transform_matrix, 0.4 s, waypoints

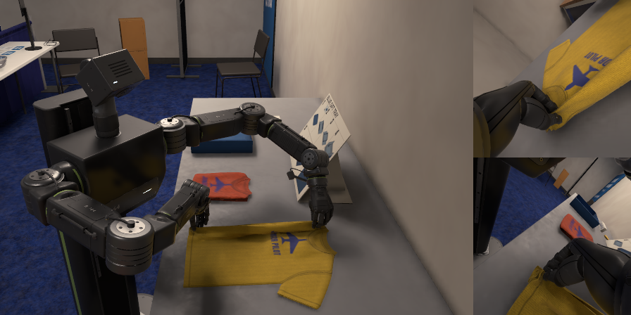R 230 137 33, 1 0 -100, -64 77 -1, 0, tips 13 32 105, 18 43 106, 2 42 105, -10 38 103, -23 40 92. L 521 375 33, 0 0 -100, -71 71 0, 0, tips 13 -31 105, 18 -43 106, 6 -43 106, -11 -39 102, -23 -40 92. Base. Camera 956 -600 808, -54 70 -46, 79 61 1
right matrix: -0.770 -0.638 0.005 0.230 -0.638 0.770 -0.005 0.137 -0.001 -0.007 -1.000 0.033; gripper: 0.000; thumb: 0.013 0.032 0.105; index: 0.018 0.043 0.106; middle: 0.002 0.042 0.105; ring: -0.010 0.038 0.103; little: -0.023 0.040 0.092
left matrix: -0.706 -0.708 0.000 0.521 -0.708 0.706 -0.003 0.375 0.002 -0.002 -1.000 0.033; gripper: 0.000; thumb: 0.013 -0.031 0.105; index: 0.018 -0.043 0.106; middle: 0.006 -0.043 0.106; ring: -0.011 -0.039 0.102; little: -0.023 -0.040 0.092
base: 0.000 0.000 0.000

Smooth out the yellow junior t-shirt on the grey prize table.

right matrix: -0.770 -0.638 0.006 0.221 -0.638 0.770 -0.003 0.148 -0.003 -0.006 -1.000 0.021; thumb: 0.018 0.071 0.080; index: 0.015 0.020 0.093; middle: 0.005 0.031 0.099; ring: -0.010 0.038 0.102
left matrix: -0.706 -0.708 -0.001 0.512 -0.708 0.706 -0.002 0.387 0.002 -0.001 -1.000 0.021; thumb: 0.019 -0.071 0.080; index: 0.015 -0.019 0.092; middle: 0.004 -0.031 0.098
